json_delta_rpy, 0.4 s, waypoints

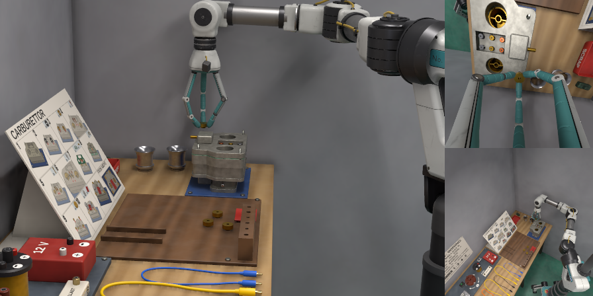R 180 -760 141, 0 0 -100, 57 -82 0, 18, tips 0 -15 199, 14 9 199, -13 8 199. Base. Camera 1109 966 644, -48 -83 -28, -87 49 2

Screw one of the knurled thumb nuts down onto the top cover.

{"arm": {"position": {"x": 0.5, "y": 0.1, "z": -17.3}, "rotation": {"roll": -0.6, "pitch": 0.1, "yaw": -0.2}, "grip": 0.02, "thumb": {"thumb_x": 0.0, "thumb_y": 10.0, "thumb_z": -3.0}, "index": {"index_x": -16.0, "index_y": -9.0, "index_z": -6.0}, "middle": {"middle_x": 16.1, "middle_y": -7.9, "middle_z": -6.0}}, "base": {"forward": 0.1, "left": 0.3, "turn_left": 0.0}}
